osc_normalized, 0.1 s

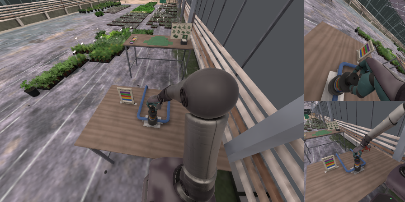R 463 194 190, 0 0 -100, 42 91 0, 21, tips 7 21 124, 15 70 125, 6 44 70, -10 40 63, -21 40 56. Base. Camera 19 162 778, 66 5 -75, 8 -100 0

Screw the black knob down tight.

[0.000, 0.000, 0.000, 0.000, 0.000, 0.000, 0.88, 0.008, 0.002, -0.002, 0.000, 0.000, 0.000, 0.000, 0.000, 0.000, 0.000, -0.001, -0.011, -0.001, 0.000, -0.009, 0.000, 0.000, 0.000]
